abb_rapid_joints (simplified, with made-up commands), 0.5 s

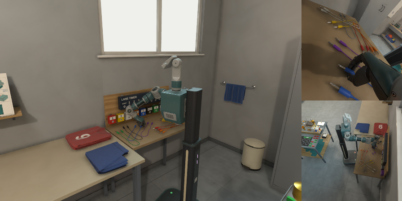R joints 86 14 -124 63 -77 96 14, 538 -151 813, 9 -14 -99, -82 -57 1, 13, tips 16 35 123, 24 63 125, 7 63 123, -9 39 60, -21 39 54. Torso joints 707. Base. Camera -601 1145 1556, 59 -76 -26, -79 -61 0
MoveAbsJ [85.9,14.2,-123.8,62.5,-76.9,95.8,14.2], v10, fine, tool0;
g_MoveTo 13.1;
Set_thumb [15.9,34.8,122.6];
Set_index [23.5,62.9,124.9];
Set_middle [6.5,63.0,122.5];
Set_ring [-9.5,39.3,60.0];
Set_little [-21.3,39.1,54.2];
Set_torso [706.6];
Set_base [0.0,0.0,0.0];

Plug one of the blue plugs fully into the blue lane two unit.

MoveAbsJ [88.1,16.0,-123.4,66.4,-76.4,96.7,15.6], v40, fine, tool0;
g_MoveTo 10.7;
Set_thumb [15.8,36.4,122.6];
Set_index [22.5,61.9,123.9];
Set_middle [6.5,63.0,123.0];
Set_ring [-9.5,39.4,60.0];
Set_little [-20.9,39.1,54.3];
Set_base [-0.1,-0.1,0.0];
